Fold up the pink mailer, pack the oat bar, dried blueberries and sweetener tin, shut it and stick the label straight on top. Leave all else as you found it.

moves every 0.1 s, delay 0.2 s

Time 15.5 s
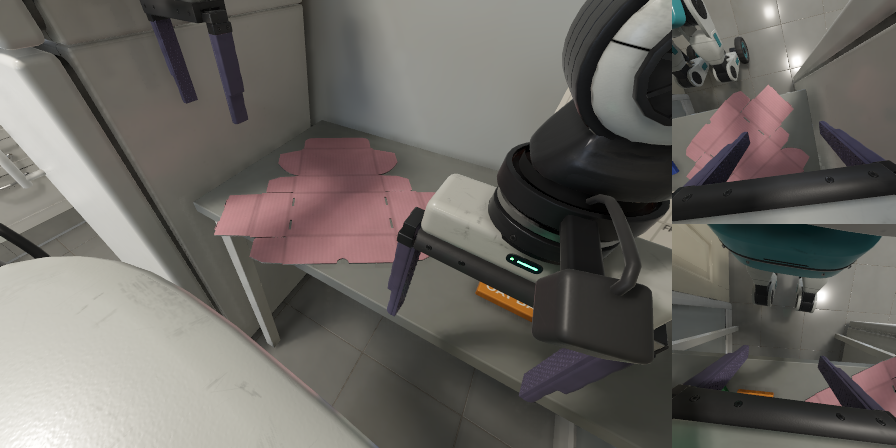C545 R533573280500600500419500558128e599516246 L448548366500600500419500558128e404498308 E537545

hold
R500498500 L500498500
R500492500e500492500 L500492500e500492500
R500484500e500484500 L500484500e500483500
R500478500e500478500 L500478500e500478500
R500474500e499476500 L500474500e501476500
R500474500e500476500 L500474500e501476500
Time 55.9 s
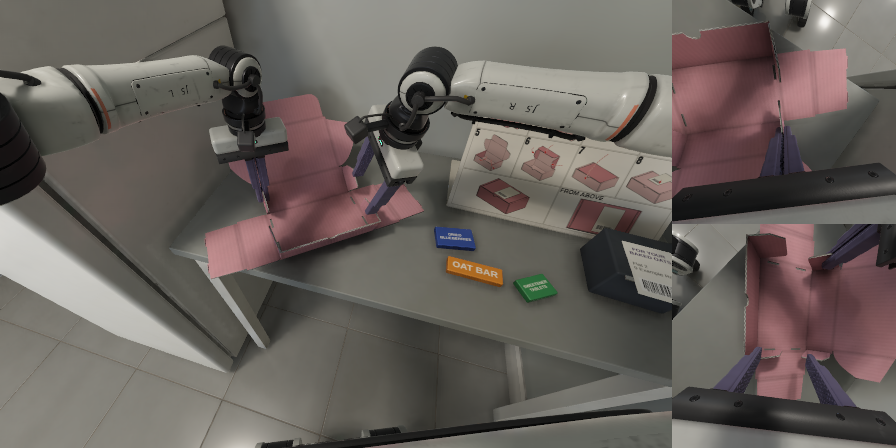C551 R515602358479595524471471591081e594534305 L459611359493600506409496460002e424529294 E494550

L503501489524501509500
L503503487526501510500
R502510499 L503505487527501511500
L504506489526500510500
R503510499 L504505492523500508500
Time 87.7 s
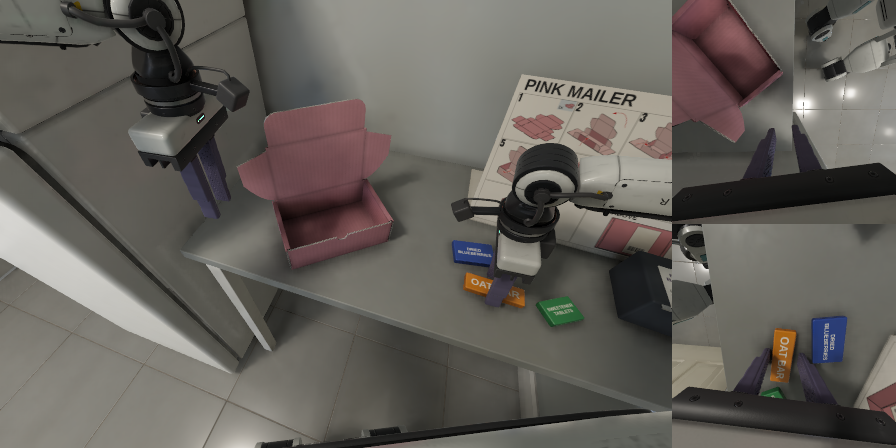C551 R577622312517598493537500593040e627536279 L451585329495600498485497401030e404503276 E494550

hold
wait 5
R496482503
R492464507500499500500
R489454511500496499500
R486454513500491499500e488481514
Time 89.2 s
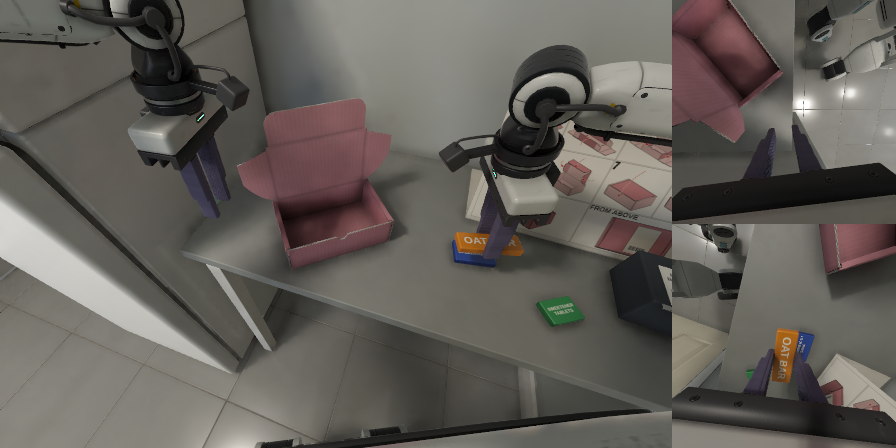C551 R565597322519598500499500600035e620527286 L451585328495600498485497401030e404503276 E494550

R476500523501459500500e488496511
R476500523501459500500
R476499523500459500500
R476500522500460500500
R476500522501460500500
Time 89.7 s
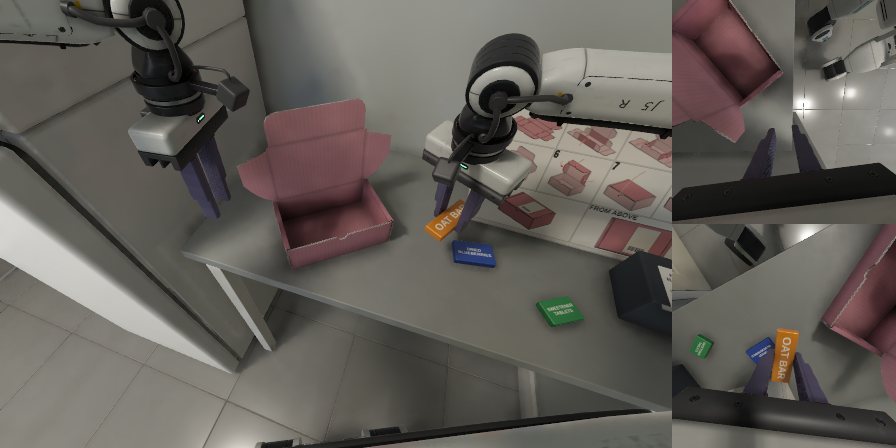C551 R551597335513598514424501565035e610526295 L451585329495600498485498401030e404503276 E494550

R475499521501459500500
R473499521500459500500
R469500520500460500500
R463501518500463500500e479501513
R456503514501473501500e471500516
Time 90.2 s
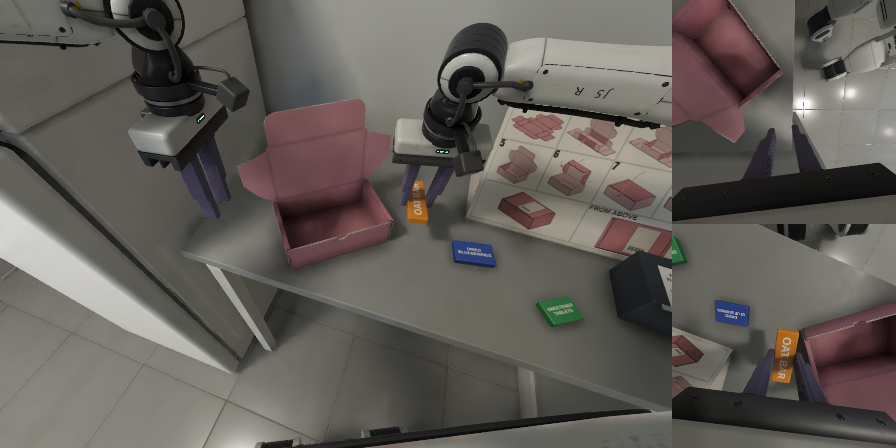C551 R536597347499598519400500495035e603527300 L451585328495600498485498401030e404503276 E494550

R452506509501483501500e465500517
R455517504501492500500e464508516
R462529501e467513513
R477539500e481518507
R492542500
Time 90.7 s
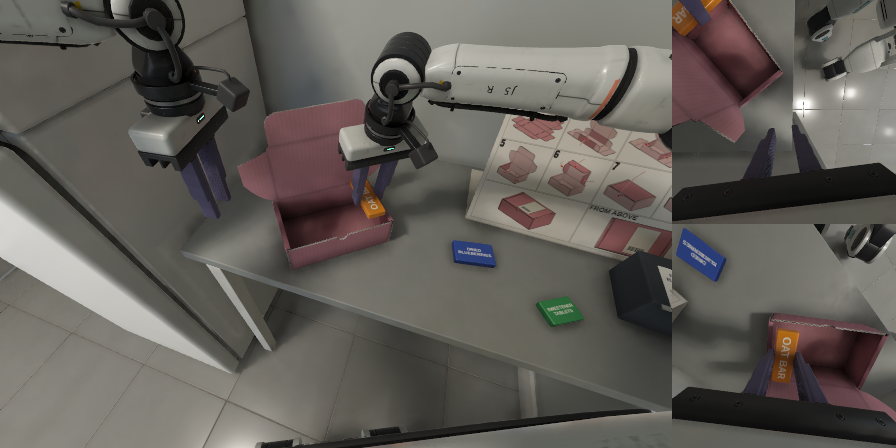C551 R512604350494598518406500466035e585530308 L451585329495600498485498401030e404503276 E494550

R499537500
R500527500
R500513500500500500500
R501504499
hold
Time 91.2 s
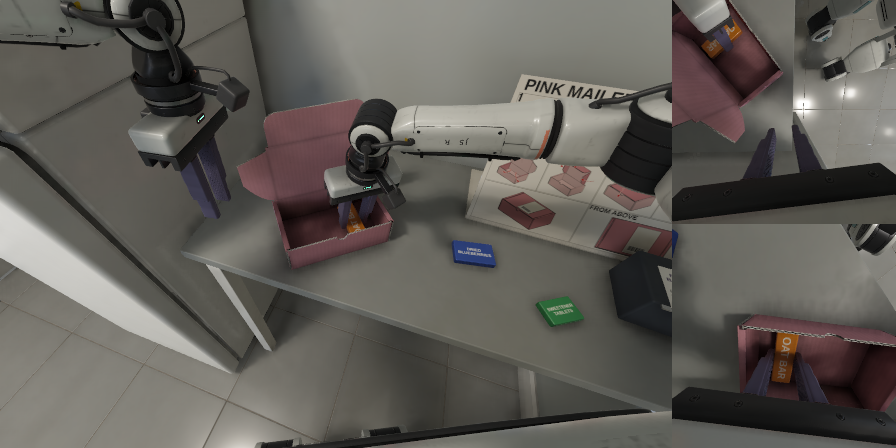C551 R510621350494598518406500467035e581539309 L451585328495600498485498401030e404503276 E494550

hold
R500500500500500500510
R500500500500500500509
hold
hold
R500496500
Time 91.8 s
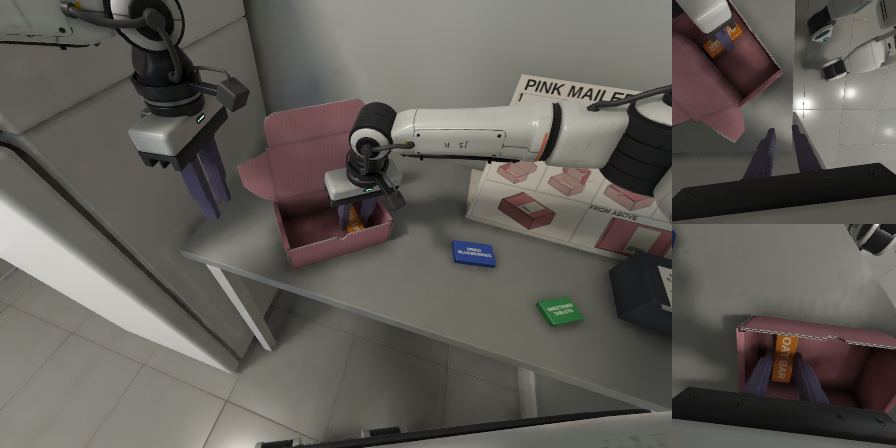C551 R510621350494598518406500466045e582539309 L451585329495600498485497401030e404503276 E494550

R500477500
R502456501
R509448500
R519454499
R534470500
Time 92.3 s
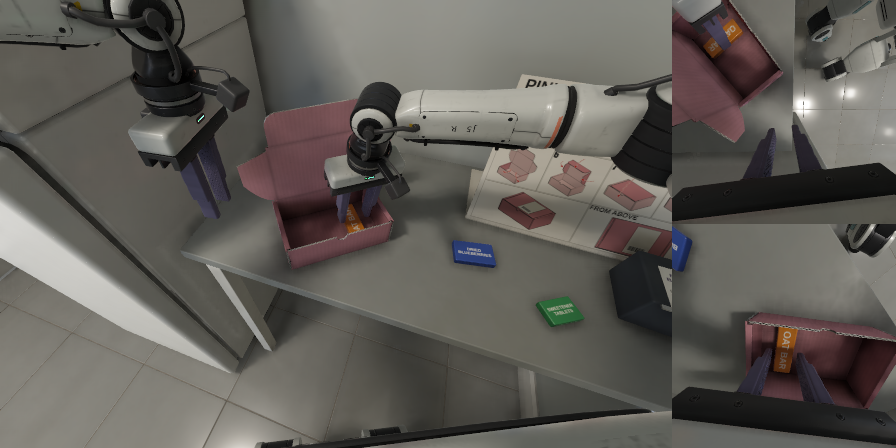C551 R511608350493598519406500466044e585531308 L451585329495600498485497401030e404503276 E494550

R547485498499502500514
R553495493499506500500
R554498489500511500536
R553500483500516500500
R551501479499520499540
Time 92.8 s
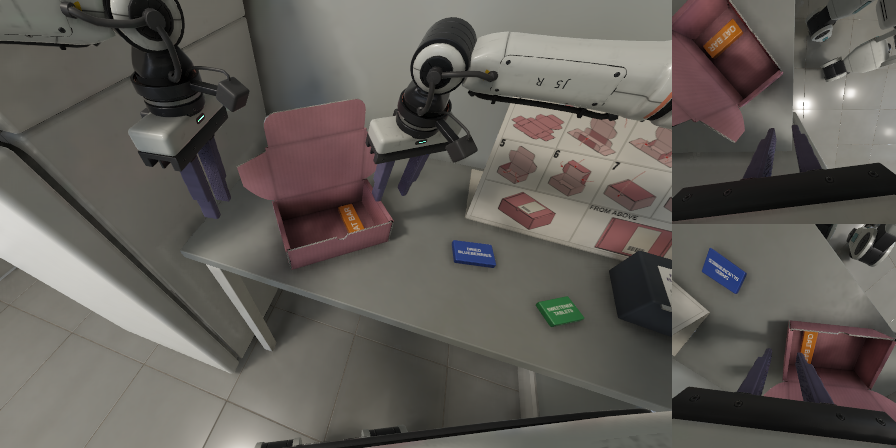C551 R533597349494598519404500472045e605528299 L451585328495600498485497401030e404503276 E494550

R550503477499522499525e532499471
R549507477500520500514e532501467
R546516478500515500500
R540526481499509499500
R530528486499504499500
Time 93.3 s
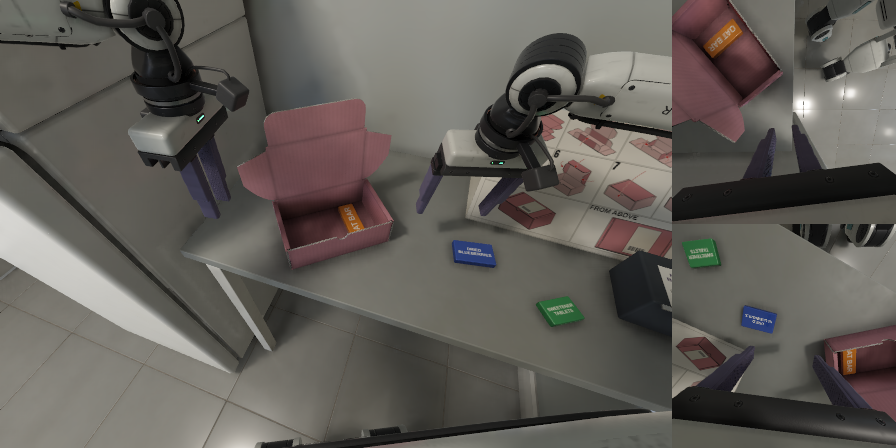C551 R561599338501598520400499508108e624530282 L451585329495600498485497401030e404503276 E494550

R520523490
R510513494
hold
hold
R500500501
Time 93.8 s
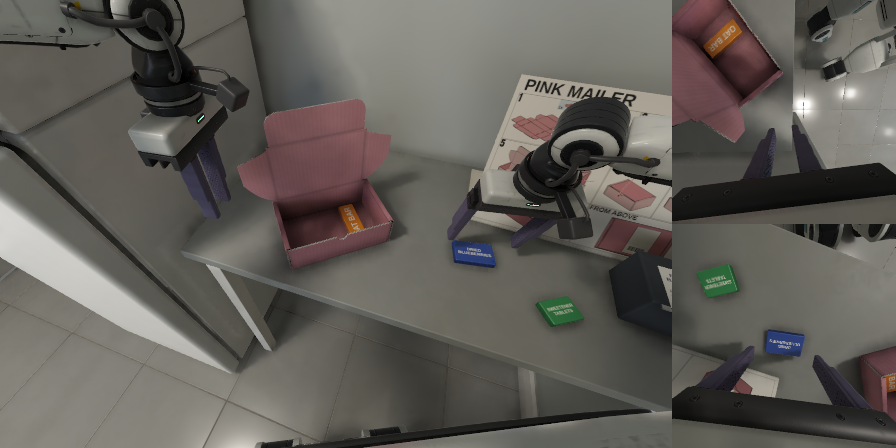C551 R573610332503598519401500513108e630533274 L451585329495600498485498401030e403503276 E494550

R500503500
R498515499
R497528498
R498529499500499500500
R500521500
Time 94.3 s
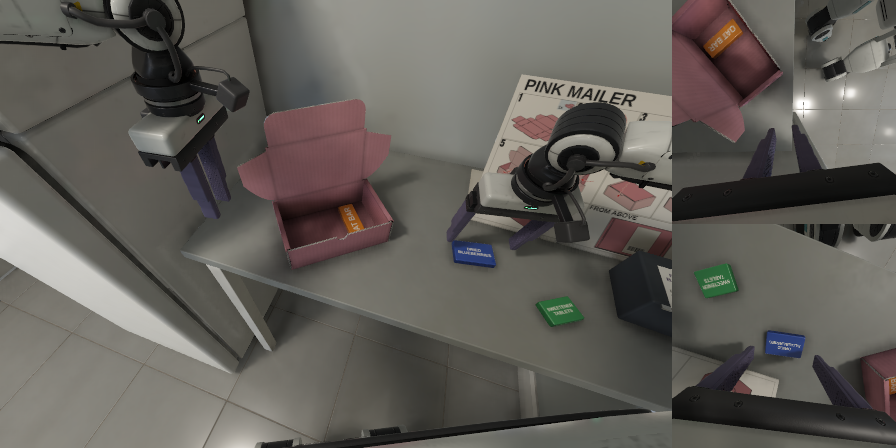C551 R572614332503598519401500514108e629535275 L451585329495600498485498401030e404503276 E494550

R500510500
hold
hold
R500500500500500500460
R500500500500500500460
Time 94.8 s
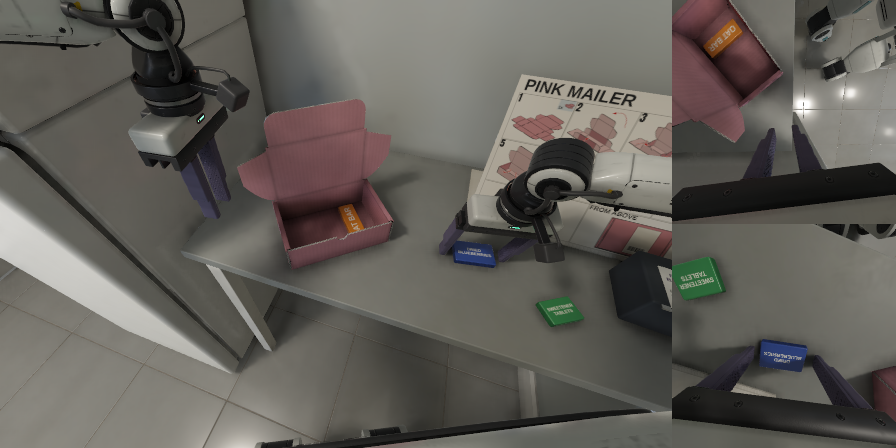C551 R572622332503598519401500513108e629537276 L451585329495600498485498401030e404503276 E494550

R500500500500500500460
hold
R500500500500500500460
R500500500500500500460
R500500500500500500490
R500500500500500500490
R500500500500500500490
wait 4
R497483501
R493465503
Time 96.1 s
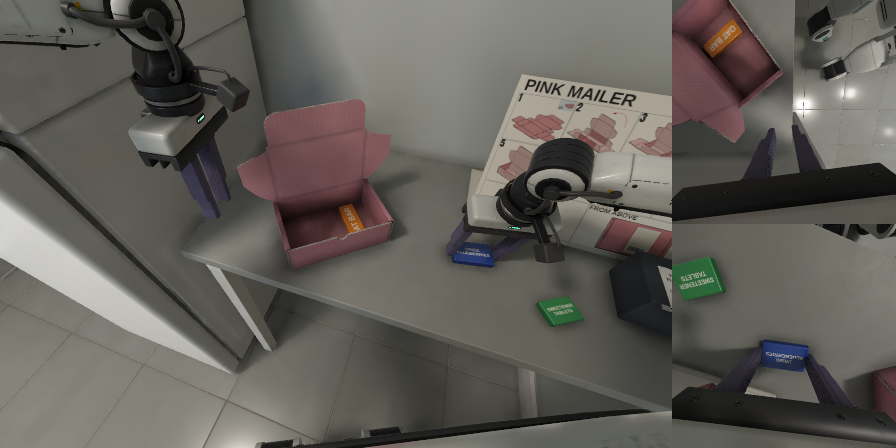C551 R572622332503598519401500513079e629537276 L451585329495600498485497401030e404503276 E494550

R489454506e496484506
R484453509499497500500e493482511
R473462514499492500500e485485521
R462475519500487500500e477489529
R455487523500484500500
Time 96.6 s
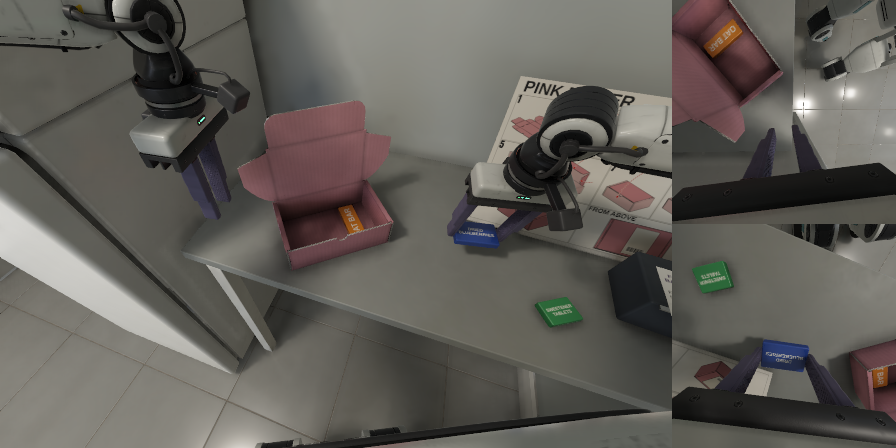C551 R566602335501598519400500509079e625530281 L451586329495600498485498401030e404503277 E494550

R452495525501482500500
R450500523501482500500
R450500520501483500500
R448500512501486501500
R447501502501490501500
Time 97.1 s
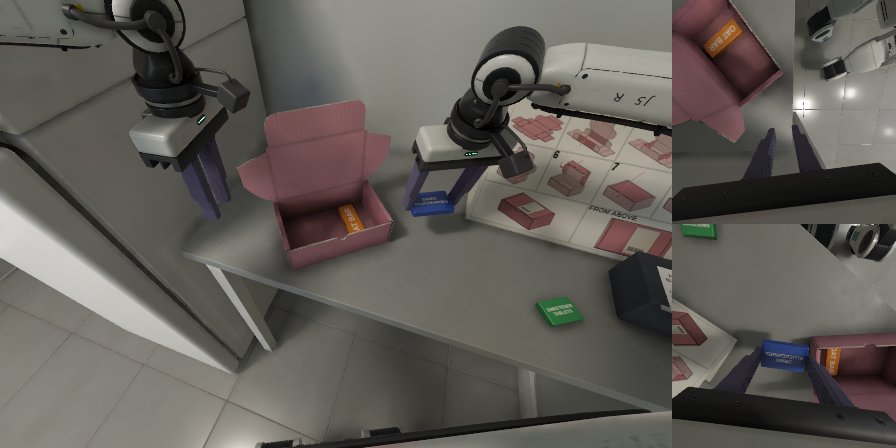C551 R540597346496598518402501478079e606528298 L451586328495600498485498401030e404503276 E494550

R448502492e463495518
R449502486e462496516
R449502483e461498514
R451506483
R456516485500499501500
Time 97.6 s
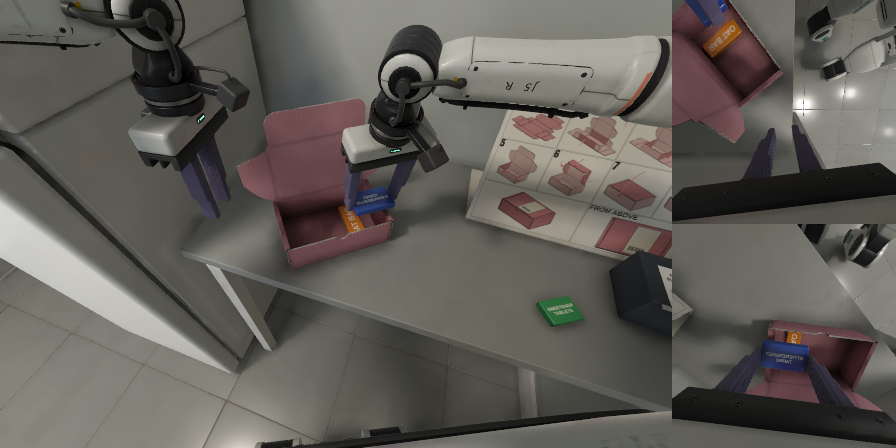C551 R512598343494598518406501467079e585526308 L451585328495600498485497401030e404503276 E494550

R464528488
R479538493
R492543497
R498536499
R500526500500500500500
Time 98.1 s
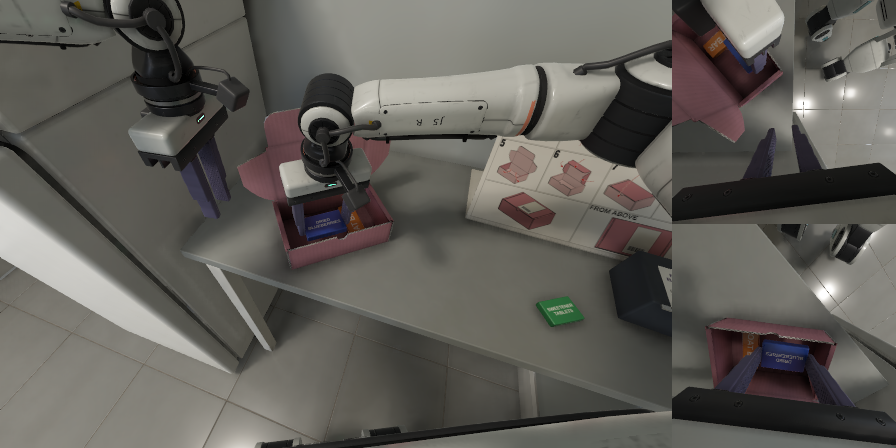C551 R494611337494598518406500466079e571534311 L451585329495600498485498401030e404503276 E494550

R501513500
R501504500
R500500500
hold
R500500500500500500510
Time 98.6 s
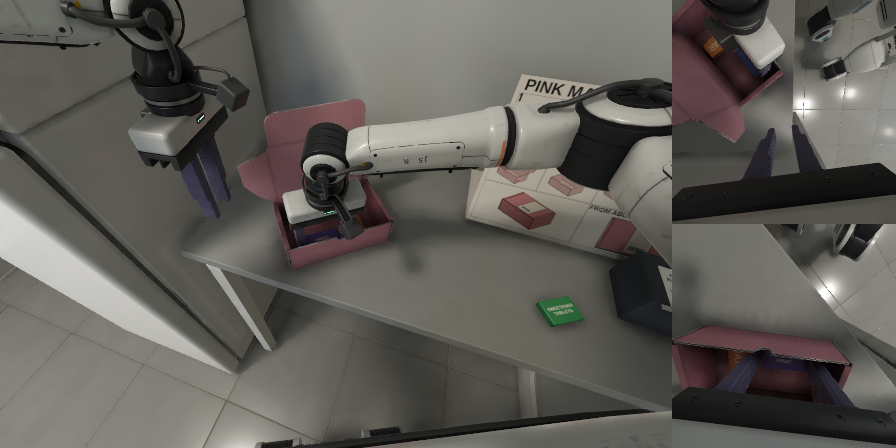C551 R494621337494598518406500466079e570538311 L451585329495600498485497401030e404503276 E494550

R500500500500500500509
hold
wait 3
R500496500
R500477500
R501457501
